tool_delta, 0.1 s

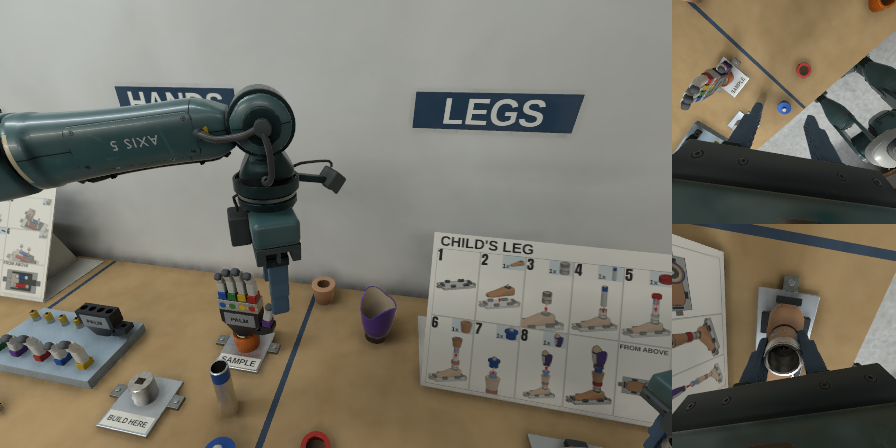R 462 490 226, 6 100 0, 19 -1 -98, 37. L -79 264 321, -2 100 0, 33 1 -94, 57. Base. Camera 571, 0 47 88, 100 0 0

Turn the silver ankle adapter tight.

R500501500496500556464 L500500500 B500500500
